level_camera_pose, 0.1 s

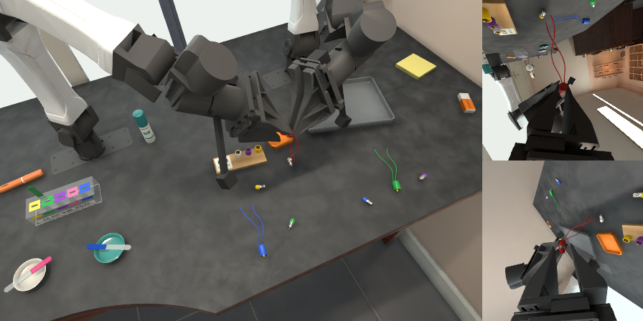R 45 413 344, 81 54 25, -58 80 14, 28. L 74 423 360, -75 24 -62, 51 -39 -77, 13. Camera 574, -5 82 57, 100 6 0
R511603336581554525442580514028 L518606340425524438551461423013

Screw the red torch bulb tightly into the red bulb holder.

R511603336581553525446584494008 L518606340425524439550461423009
